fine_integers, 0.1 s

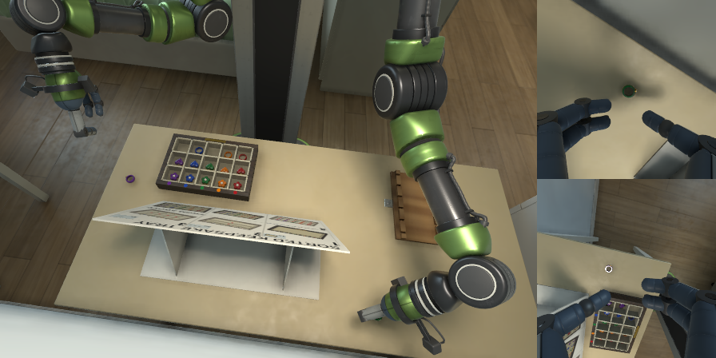R 321 -379 173, 0 0 -100, -95 -30 0, 37, tips 0 -28 130, 12 26 130, -12 26 131. L 624 313 53, -1 0 -100, 40 -92 0, 37, tips 0 28 130, 12 -26 131, -12 -26 131. Base. Camera 716 54 730, -48 -3 -88, -11 99 3
32137,-37901,17296,25330,-18572,14,3669,0,-2770,12967,1152,2605,13041,-1152,2613,13084,62361,31255,5277,30763,6362,-228,3686,0,2770,12990,1151,-2625,13110,-1152,-2625,13101,0,0,0

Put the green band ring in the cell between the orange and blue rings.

32131,-37924,17288,25333,-18574,10,3682,0,-2750,12960,1151,2624,13076,-1151,2621,13076,63581,31476,2365,30358,8025,39,3737,0,2764,12996,1151,-2633,13102,-1151,-2632,13092,3,0,0
